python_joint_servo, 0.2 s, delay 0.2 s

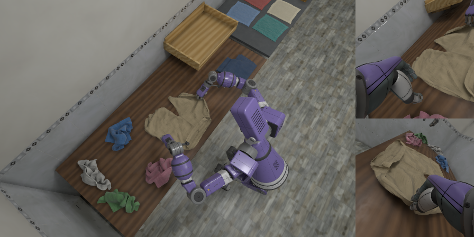R joints 106 45 -67 76 105 -74 -54, 588 -176 52, 0 0 -100, 18 98 0, 0, tips 14 40 125, 22 50 126, 4 51 126, -12 47 122. L joints 118 75 -59 106 89 -79 11, 522 323 212, 0 0 -100, -94 35 0, 42, tips 15 -18 125, 21 -76 125, 4 -75 125, -13 -76 121. Torso joints 314. Base. Camera 235 647 1583, 24 -33 -91, -79 -61 2
right.servo_j([1.853, 0.779, -1.165, 1.333, 1.825, -1.297, -0.940])
right.gripper.move(0.000)
right.move_thumb(0.014, 0.040, 0.125)
right.move_index(0.022, 0.050, 0.126)
right.move_middle(0.004, 0.051, 0.126)
right.move_ring(-0.012, 0.047, 0.122)
left.servo_j([2.056, 1.301, -1.026, 1.846, 1.545, -1.372, 0.189])
left.gripper.move(0.042)
left.move_thumb(0.015, -0.018, 0.125)
left.move_index(0.021, -0.076, 0.125)
left.move_middle(0.004, -0.075, 0.125)
left.move_ring(-0.013, -0.076, 0.121)
torso.move(0.314)
base.move(0.000, 0.000, 0.000)

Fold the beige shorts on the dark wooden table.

right.servo_j([1.812, 0.788, -1.159, 1.311, 1.823, -1.280, -0.990])
right.move_thumb(0.019, 0.075, 0.108)
right.move_index(0.019, 0.030, 0.116)
right.move_middle(0.005, 0.041, 0.120)
left.move_thumb(0.015, -0.017, 0.124)
